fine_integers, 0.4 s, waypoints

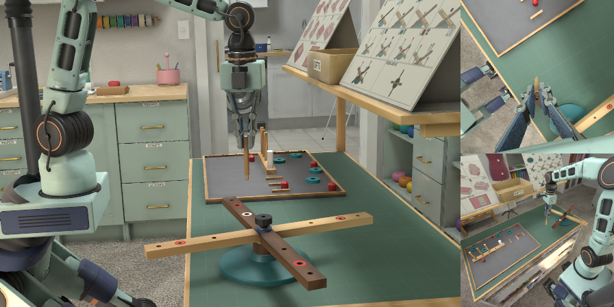R 462 -72 947, 2 6 -100, 96 -29 0, 10. Base. Camera 336 -1324 1204, 7 97 -22, 100 -8 -4
46173,-7227,94654,-24949,-18477,-720,1040,0,0,0

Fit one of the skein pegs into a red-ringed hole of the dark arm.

43386,-15741,93350,-25167,-18643,-197,24,0,-12,-2
